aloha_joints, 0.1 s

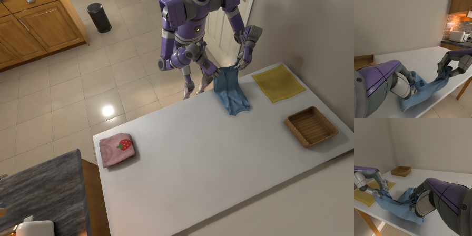R joints 41 24 -15 136 38 -83 49, 444 -53 963, 3 58 -81, 100 5 7, 0, tips 14 43 122, 27 53 125, 4 57 125, -13 50 122. L joints 43 23 -8 127 53 -84 32, 455 67 964, -8 -59 -80, -97 24 -8, 0, tips 14 -41 123, 21 -56 126, 6 -55 126, -12 -49 122. Torso joints 422. Base. Camera 1088 -532 1833, -46 11 -88, 39 92 -9
[0.742, 0.395, -0.138, 2.224, 0.918, -1.469, 0.560, 0.00, 0.014, -0.041, 0.123, 0.021, -0.056, 0.126, 0.006, -0.055, 0.126, -0.012, -0.049, 0.122, 0.708, 0.426, -0.267, 2.370, 0.662, -1.455, 0.854, 0.00, 0.014, 0.043, 0.122, 0.027, 0.053, 0.125, 0.004, 0.057, 0.125, -0.013, 0.050, 0.122, 0.422, 0.000, 0.000, 0.000]

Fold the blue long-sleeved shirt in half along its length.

[0.808, 0.388, -0.159, 2.149, 0.931, -1.494, 0.567, 0.00, 0.020, -0.074, 0.105, 0.019, -0.031, 0.114, 0.005, -0.043, 0.119, -0.013, -0.049, 0.122, 0.772, 0.418, -0.269, 2.295, 0.709, -1.477, 0.845, 0.00, 0.020, 0.073, 0.106, 0.019, 0.036, 0.116, 0.005, 0.044, 0.119, -0.013, 0.050, 0.122, 0.422, 0.000, 0.000, 0.000]
